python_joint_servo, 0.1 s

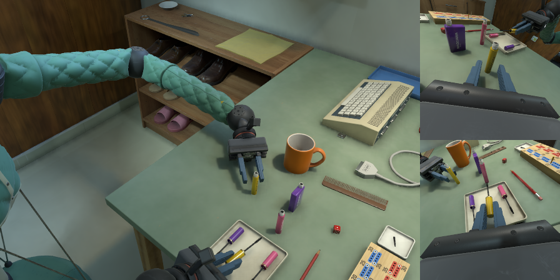R joints 34 49 -35 124 -131 49 16, 763 -161 53, 69 58 -43, 64 -77 0, 15. L joints 66 49 -74 96 -39 40 -73, 832 103 35, 12 -96 -26, -99 -12 0, 36. Torso joints 510. Camera 723 -580 759, -1 76 -65, 100 1 -1
right.servo_j([0.597, 0.851, -0.616, 2.168, -2.293, 0.862, 0.280])
right.gripper.move(0.015)
left.servo_j([1.148, 0.861, -1.285, 1.683, -0.679, 0.700, -1.266])
left.gripper.move(0.036)
torso.move(0.510)

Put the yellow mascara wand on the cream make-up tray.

right.gripper.move(0.000)
left.servo_j([1.153, 0.909, -1.258, 1.694, -0.660, 0.746, -1.263])
